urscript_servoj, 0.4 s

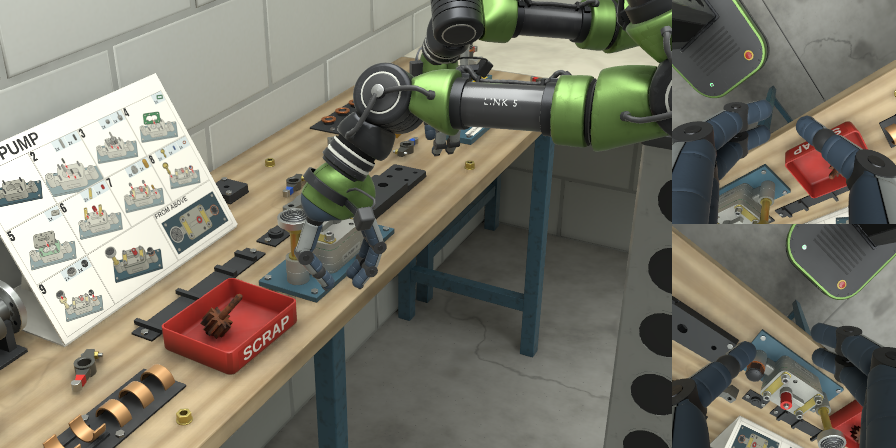R joints -39 -23 121 -40 -93 -100, 313 -124 992, 0 0 -100, -71 71 0, 45, tips 0 -32 145, 12 30 146, -12 31 146. L joints 7 -41 127 -31 -59 -127, 248 288 972, 0 0 -100, 64 76 0, 20, tips 0 19 146, 12 -18 147, -12 -18 147. Torso joints 821. Base. Camera -285 1150 1578, 47 -75 -47, -86 -52 -3
servoj([-0.6821, -0.3962, 2.1141, -0.6982, -1.6165, -1.7407]) # right
rq_move(164) # right
set_thumb([0.000, -0.032, 0.145]) # right
set_index([0.012, 0.030, 0.146]) # right
set_middle([-0.012, 0.031, 0.146]) # right
servoj([0.1156, -0.7083, 2.2206, -0.5339, -1.0360, -2.2234]) # left
rq_move(215) # left
set_thumb([0.000, 0.019, 0.146]) # left
set_index([0.012, -0.018, 0.147]) # left
set_middle([-0.012, -0.018, 0.147]) # left
set_torso([0.821])
set_base([0.000, 0.000, 0.0000])

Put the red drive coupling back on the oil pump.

halt
